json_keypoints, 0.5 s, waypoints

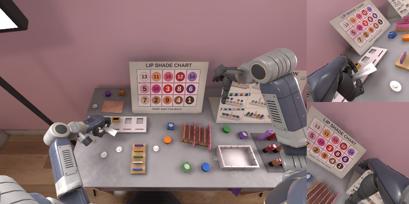R 494 -266 306, 0 0 -100, 100 0 0, 96, tips 15 -12 123, 21 106 124, 4 106 125, -13 107 122, -28 104 102. L 429 235 75, 7 -23 -97, -88 44 -16, 9, tips 17 -30 107, 18 -64 108, 6 -44 67, -10 -41 59, -22 -41 54. Base. Head 0 53. Camera 107 0 731, 60 0 -80, 0 -100 0
{"right": {"points": [494.6, -266.0, 425.6, 436.3, -265.9, 305.7, 552.3, -265.9, 305.5], "thumb": [14.9, -12.0, 123.1], "index": [21.1, 105.6, 124.2], "middle": [3.9, 106.3, 125.3], "ring": [-12.5, 106.7, 121.6], "little": [-28.2, 104.4, 102.2]}, "left": {"points": [421.0, 263.1, 191.0, 415.9, 241.7, 72.1, 441.9, 228.9, 76.9], "thumb": [17.1, -29.6, 106.5], "index": [17.6, -63.7, 107.9], "middle": [6.3, -44.3, 66.5], "ring": [-10.3, -41.4, 59.0], "little": [-21.6, -41.1, 53.5]}, "base": [0.0, 0.0, 0.000], "head": [0.002, 0.920]}

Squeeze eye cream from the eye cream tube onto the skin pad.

{"right": {"points": [494.9, -266.2, 425.5, 436.5, -265.9, 305.6, 552.5, -265.9, 305.3]}, "left": {"points": [507.0, 260.9, 188.5, 506.4, 225.9, 73.0, 531.3, 223.7, 76.3], "thumb": [17.2, -32.2, 105.5], "index": [17.7, -60.7, 106.8], "middle": [6.4, -44.4, 66.6], "ring": [-10.5, -41.7, 58.6], "little": [-21.1, -41.1, 53.6]}}
